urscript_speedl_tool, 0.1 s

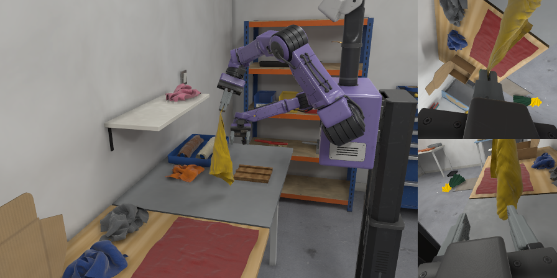R 125 530 1530, -13 21 -97, -99 0 13, 60. L 44 323 1318, -35 82 -45, 93 35 -8, 3. Base. Camera 732, -1 32 95, 100 3 0

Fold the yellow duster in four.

speedl(in_tool([0.000, 0.000, 0.000, 0.00, 0.00, 0.00]), a=5) # right
rq_move(91) # right
speedl(in_tool([-0.001, -0.006, 0.008, 0.00, 0.00, 0.00]), a=5) # left
rq_move(246) # left
set_base([0.000, 0.000, 0.00])
